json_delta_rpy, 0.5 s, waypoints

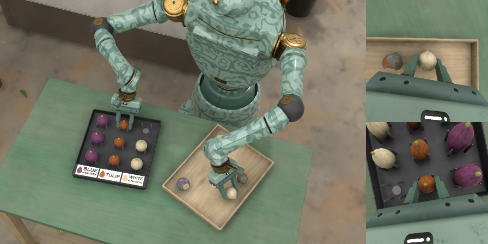R 575 -241 24, 48 12 -87, 26 -97 1, 38. L 656 247 30, 21 46 -87, 90 -43 -1, 43. Base. Camera 1446 366 1739, -49 -20 -85, -43 90 3

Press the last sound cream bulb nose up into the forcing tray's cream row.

{"right": {"position": {"x": -0.2, "y": -0.1, "z": 3.3}, "rotation": {"roll": 0.2, "pitch": 1.8, "yaw": -0.1}, "grip": 0.45}, "left": {"position": {"x": 1.6, "y": -3.5, "z": 26.8}, "rotation": {"roll": 0.1, "pitch": 0.2, "yaw": 0.0}, "grip": 0.33}}
